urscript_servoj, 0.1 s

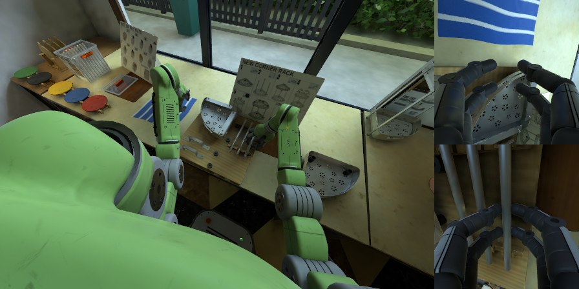R joints -19 7 64 31 160 116 -107, 552 55 35, 0 34 -94, 0 -94 -34, 10, tips 18 -13 147, 18 13 147, -18 13 147, -18 -13 147. L joints 29 -24 90 60 142 115 -59, 521 438 177, 47 25 -85, 86 7 50, 27, tips 18 21 147, 18 -21 147, -18 -21 147, -18 21 147. Torso joints 603. Base. Camera 95 32 676, 47 24 -85, 45 -89 0
servoj([-0.3383, 0.1221, 1.1191, 0.5442, 2.7948, 2.0304, -1.8623]) # right
rq_move(235) # right
set_thumb([0.018, -0.013, 0.147]) # right
set_index([0.018, 0.013, 0.147]) # right
set_middle([-0.018, 0.013, 0.147]) # right
set_ring([-0.018, -0.013, 0.147]) # right
servoj([0.5044, -0.4241, 1.5722, 1.0556, 2.4821, 2.0128, -1.0287]) # left
rq_move(201) # left
set_thumb([0.018, 0.021, 0.147]) # left
set_index([0.018, -0.021, 0.147]) # left
set_middle([-0.018, -0.021, 0.147]) # left
set_ring([-0.018, 0.021, 0.147]) # left
set_torso([0.603])
set_base([0.000, 0.000, 0.0000])

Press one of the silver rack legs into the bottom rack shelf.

servoj([-0.3346, 0.1204, 1.1306, 0.5430, 2.7876, 2.0456, -1.8704]) # right
rq_move(255) # right
set_thumb([0.018, 0.003, 0.139]) # right
set_index([0.018, -0.010, 0.135]) # right
set_middle([-0.018, -0.010, 0.135]) # right
set_ring([-0.018, 0.010, 0.135]) # right
set_base([0.000, 0.000, 0.0001])
